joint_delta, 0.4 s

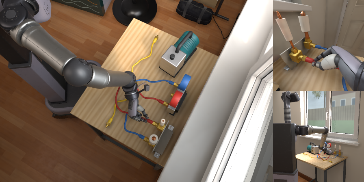R joints 93 48 31 87 45 72 32, 482 -444 58, 63 -39 -67, -57 -82 -5, 0, tips 13 31 105, 13 48 107, 5 38 53, -8 36 46. Torso joints 815. Base. Camera 441 -689 1101, 1 35 -94, 100 -9 -2

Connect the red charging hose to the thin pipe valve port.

R493494504478498491499501t505538478i509459474m500500500r500500500 B500500500
